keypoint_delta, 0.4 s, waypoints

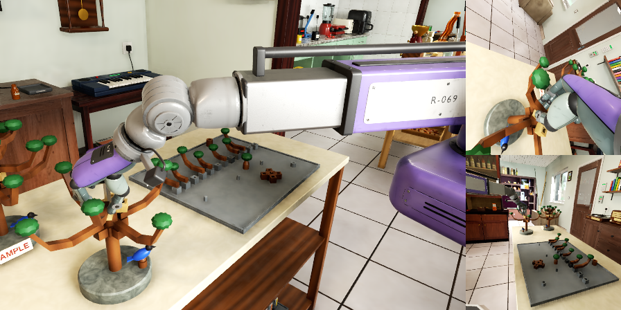R -202 341 499, -5 95 30, -99 -1 -15, 7, tips 14 36 121, 23 58 122, 6 58 123, -8 28 64, -17 31 56. Base. Camera 531, 2 42 91, 100 -5 0

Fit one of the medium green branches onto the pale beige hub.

R500500501495500499504500500t500499500i500501500r500500500l500500500 B500500500
